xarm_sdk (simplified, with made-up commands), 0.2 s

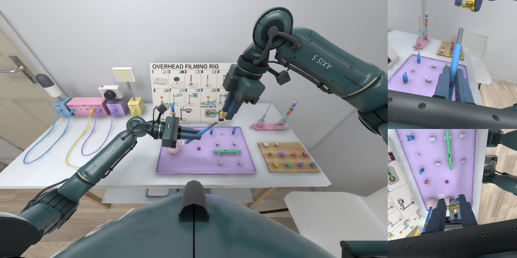R 423 -104 243, 2 20 -98, -99 -14 -5, 24. L 424 -14 138, 1 -98 -19, -100 -1 0, 11. Base. Head 0 46. Camera 110 0 491, 70 0 -72, 0 -100 0
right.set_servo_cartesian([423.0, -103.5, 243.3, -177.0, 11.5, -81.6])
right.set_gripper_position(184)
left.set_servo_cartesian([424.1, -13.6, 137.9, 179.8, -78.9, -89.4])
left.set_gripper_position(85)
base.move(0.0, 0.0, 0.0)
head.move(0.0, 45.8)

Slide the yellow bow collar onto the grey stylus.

right.set_servo_cartesian([424.6, -105.5, 239.4, -179.6, 10.9, -88.8])
right.set_gripper_position(138)
left.set_servo_cartesian([424.1, -23.5, 138.0, 179.8, -78.9, -89.2])
left.set_gripper_position(40)
base.move(-0.1, 0.0, 0.0)
